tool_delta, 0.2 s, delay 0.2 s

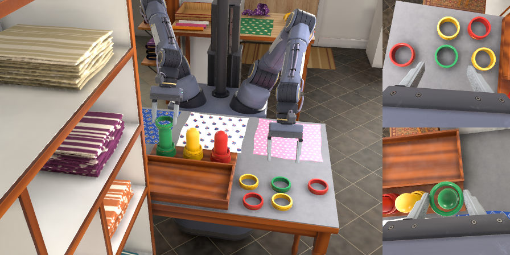R -110 779 1236, -10 87 -49, -98 0 21, 67. L 301 850 1093, -8 87 -49, -99 0 15, 85. Base. Camera 940, -1 55 84, 100 2 0

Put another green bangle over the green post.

R494501509500500500490 L500500510 B500500500
